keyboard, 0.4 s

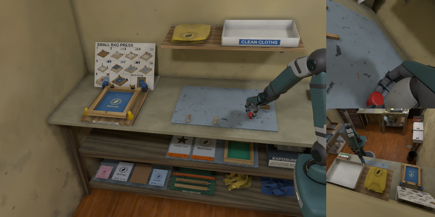R 401 967 1289, -1 100 4, -30 -5 95, 24, tips 16 26 124, 21 66 125, 4 64 126. Base. Camera 1004, -4 57 82, 100 7 0

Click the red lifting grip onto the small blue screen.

> x17 thumb 1 14 -4 index 0 -6 -2 middle 0 -2 -2
